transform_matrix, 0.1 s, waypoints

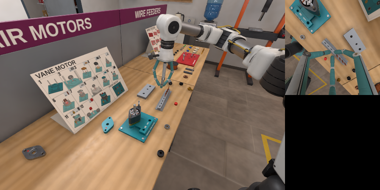R 384 -448 984, 0 0 -100, -6 -100 0, 13, tips 0 -13 199, 11 7 199, -11 6 199. Base. Camera 462 168 1377, 3 -79 -61, -100 -6 4
matrix: 0.998 -0.055 0.000 0.384 -0.055 -0.998 0.005 -0.448 -0.001 -0.005 -1.000 0.984; gripper: 0.013; thumb: 0.000 -0.013 0.199; index: 0.011 0.007 0.199; middle: -0.011 0.006 0.199
base: 0.000 0.000 0.000

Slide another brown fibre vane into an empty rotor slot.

matrix: 0.964 -0.265 -0.004 0.356 -0.265 -0.964 -0.005 -0.482 -0.003 0.006 -1.000 0.963; gripper: 0.014; thumb: 0.000 -0.013 0.200; index: 0.011 0.006 0.200; middle: -0.011 0.006 0.200
